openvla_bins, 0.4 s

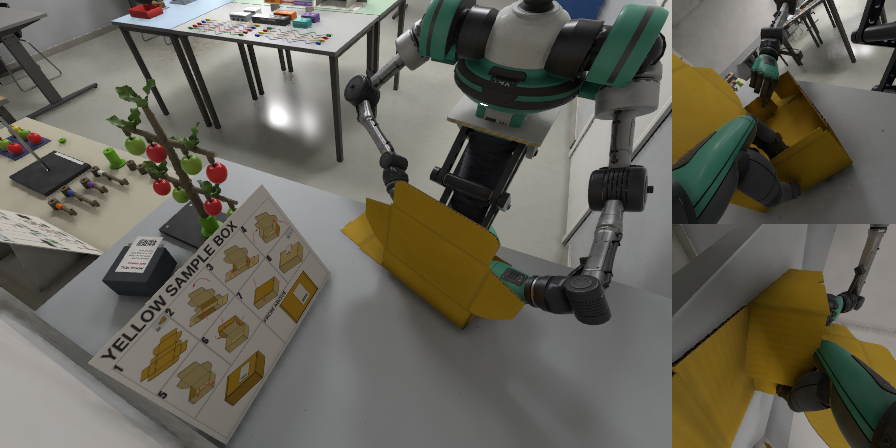R 152 45 834, -49 87 -4, 76 40 -52, 0, tips 13 45 123, 16 56 125, 7 45 63, -10 43 56, -22 42 51. L 337 149 726, -9 52 85, 67 66 -34, 17, tips 13 -13 125, 22 -45 122, 4 -46 121, -10 -45 56, -21 -41 52. Base. Camera 1497, -6 -66 -75

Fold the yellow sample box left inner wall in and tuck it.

128 128 128 128 128 128 0 128 128 128 128 128 128 128 128 128 128 128 128 128 128 128 127 131 133 128 127 128 69 128 128 128 126 117 130 128 123 130 128 128 127 128 128 128 128 128 128
